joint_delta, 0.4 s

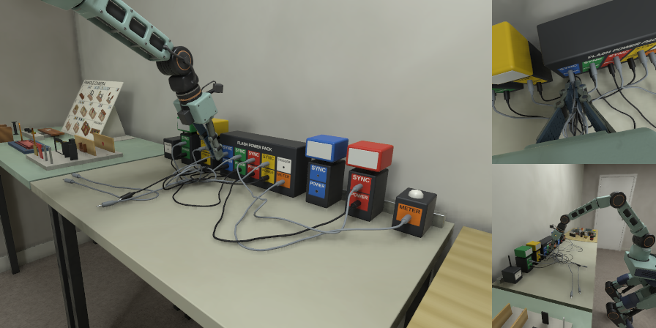R joints -21 40 -16 80 9 34 5, 726 111 90, 47 0 -88, 1 -100 0, 8. Torso joints 222. Base. Camera 115 -565 312, 71 65 -27, 68 -74 2

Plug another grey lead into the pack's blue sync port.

R511527504451503516498501
